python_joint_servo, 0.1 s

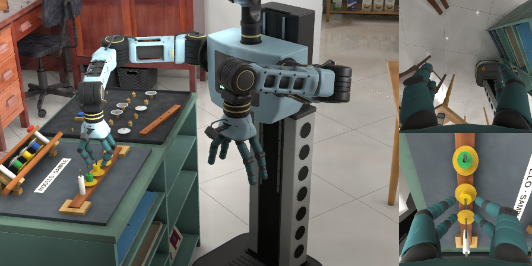R joints 94 41 -99 88 93 -84 101, 525 -195 71, 0 0 -100, 58 -81 0, 32, tips 19 -24 131, 19 24 131, -19 23 131, -19 -24 131. L joints 125 54 -111 68 -74 106 -77, 519 403 276, 0 0 -100, 0 -100 0, 112, tips 19 66 131, 19 -66 131, -19 -66 131, -19 66 131. Torso joints 603. Base. Camera 1387 1266 947, -59 -68 -43, -74 67 -2
right.servo_j([1.642, 0.720, -1.722, 1.540, 1.627, -1.468, 1.760])
right.gripper.move(0.032)
right.move_thumb(0.019, -0.024, 0.131)
right.move_index(0.019, 0.024, 0.131)
right.move_middle(-0.019, 0.023, 0.131)
right.move_ring(-0.019, -0.024, 0.131)
left.servo_j([2.188, 0.934, -1.929, 1.186, -1.295, 1.841, -1.346])
left.gripper.move(0.112)
left.move_thumb(0.019, 0.066, 0.131)
left.move_index(0.019, -0.066, 0.131)
left.move_middle(-0.019, -0.066, 0.131)
left.move_ring(-0.019, 0.066, 0.131)
torso.move(0.603)
base.move(0.000, 0.000, 0.000)

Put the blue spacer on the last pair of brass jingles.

right.servo_j([1.697, 0.747, -1.684, 1.562, 1.664, -1.545, 1.753])
right.move_index(0.019, 0.025, 0.131)
left.servo_j([2.188, 0.935, -1.929, 1.187, -1.295, 1.841, -1.345])
